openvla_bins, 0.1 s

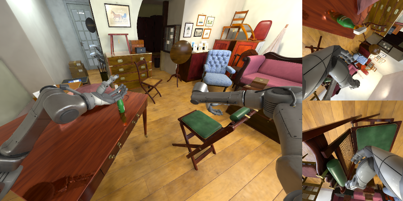R 498 58 690, 98 20 -9, -8 72 68, 71, tips 12 8 134, 25 95 135, 7 95 135, -11 95 131. L -152 -87 480, 63 -73 26, -10 -41 -91, 67, tips 12 -9 133, 24 -93 136, 7 -93 135, -11 -93 131. Base. Head -9 34. Camera 1162, 0 -82 -57

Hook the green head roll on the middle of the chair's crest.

116 121 127 128 128 128 181 128 128 128 128 128 128 128 128 128 128 128 128 128 128 128 128 128 128 165 128 128 128 128 128 128 128 128 128 128 128 128 128 128 128 128 128
